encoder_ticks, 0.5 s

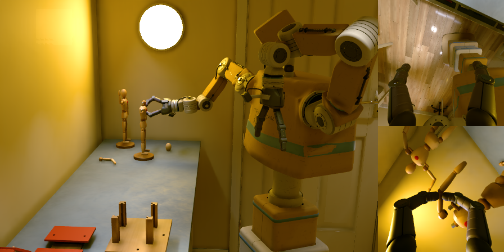R joints 39 105 -96 97 50 -23 -33, 369 -751 240, 87 -49 -8, 32 67 -67, 4, tips 0 -11 129, 0 9 130. L joints 164 42 -111 134 -74 58 -90, 228 264 336, 0 0 -100, 0 -100 0, 126, tips 0 75 146, 0 -74 147. Torso joints 462. Base. Camera 810 1302 660, -30 -92 -24, -95 31 1
2494,3247,961,3148,2615,1788,1671,4,0,-11,129,0,9,130,3914,2529,783,3577,1202,2704,1027,126,0,75,146,0,-74,147,462,0,0,2048

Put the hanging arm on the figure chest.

2490,3241,954,3136,2623,1796,1670,0,0,0,122,0,-8,119,3914,2528,783,3577,1202,2704,1027,126,0,75,146,0,-74,147,462,0,0,2048
